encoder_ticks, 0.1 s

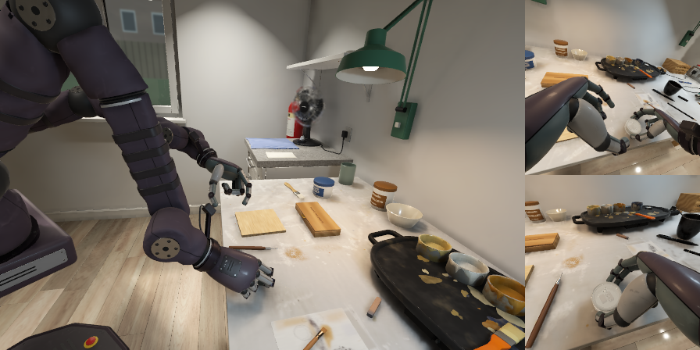R joints 35 22 -17 131 -8 -36 42, 408 -583 21, 55 14 -82, 24 -97 0, 55, tips 16 3 140, 24 75 141, 6 71 141, -9 32 70, -22 32 63. L joints -21 77 48 75 -47 17 44, 472 -462 158, -52 -56 -64, -73 68 0, 41, tips 15 -2 140, 15 -81 141, 7 -35 80, -9 -32 70, -22 -32 62. Torso joints 506. Camera 31 -852 458, 78 51 -35, 56 -83 4
2448,2298,1858,3540,1960,1638,2531,55,16,3,140,24,75,141,6,71,141,-9,32,70,-22,32,63,1810,2920,2593,2901,1508,2236,2550,41,15,-2,140,15,-81,141,7,-35,80,-9,-32,70,-22,-32,62,506

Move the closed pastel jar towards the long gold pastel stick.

2448,2298,1858,3540,1960,1637,2531,37,16,14,139,23,69,140,6,69,140,-9,32,67,-22,32,61,1810,2920,2593,2901,1508,2236,2550,41,15,-2,140,15,-81,141,7,-35,79,-9,-32,69,-22,-32,62,506
